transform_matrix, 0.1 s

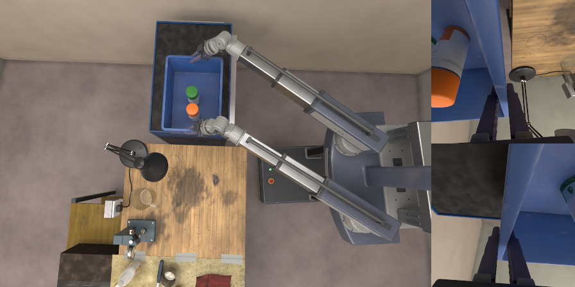R 770 -633 250, 64 -4 -77, 8 100 1, 13. L 800 -259 250, 64 -6 -77, 8 100 -1, 13. Camera 679 -56 1420, -1 -11 -99, -100 4 0
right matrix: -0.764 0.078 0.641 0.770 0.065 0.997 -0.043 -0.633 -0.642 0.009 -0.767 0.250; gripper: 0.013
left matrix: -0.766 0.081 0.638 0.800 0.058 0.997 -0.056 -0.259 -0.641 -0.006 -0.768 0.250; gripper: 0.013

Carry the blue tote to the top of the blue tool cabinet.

right matrix: -0.764 0.083 0.640 0.774 0.060 0.996 -0.059 -0.686 -0.642 -0.007 -0.766 0.250; gripper: 0.000
left matrix: -0.765 0.077 0.639 0.804 0.060 0.997 -0.049 -0.312 -0.641 0.001 -0.767 0.251; gripper: 0.001
